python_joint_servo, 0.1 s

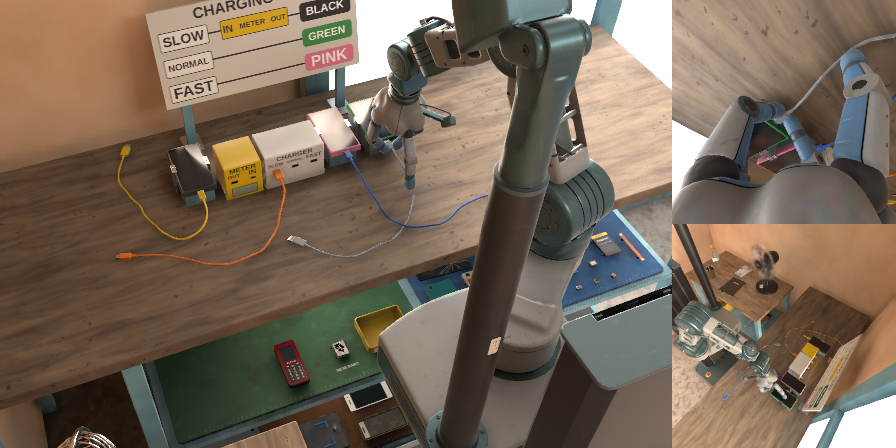R joints 51 -67 22 111 4 35 -75, 574 -35 53, 22 0 -98, 3 100 0, 5, tips 0 -12 156, 97 0 155, 0 13 158, -97 0 156. Torso joints 583. Base. Camera -489 534 1123, 62 -26 -74, -38 -92 0
arm.servo_j([0.891, -1.168, 0.378, 1.935, 0.076, 0.615, -1.315])
arm.gripper.move(0.005)
arm.move_thumb(0.000, -0.012, 0.156)
arm.move_index(0.097, 0.000, 0.155)
arm.move_middle(0.000, 0.013, 0.158)
arm.move_ring(-0.097, 0.000, 0.156)
torso.move(0.583)
base.move(0.000, 0.000, 0.000)

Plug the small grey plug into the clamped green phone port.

arm.servo_j([0.887, -1.160, 0.386, 1.922, 0.077, 0.616, -1.318])
arm.gripper.move(0.000)
arm.move_thumb(0.000, 0.011, 0.141)
arm.move_index(0.097, 0.000, 0.156)
arm.move_middle(0.000, -0.024, 0.130)
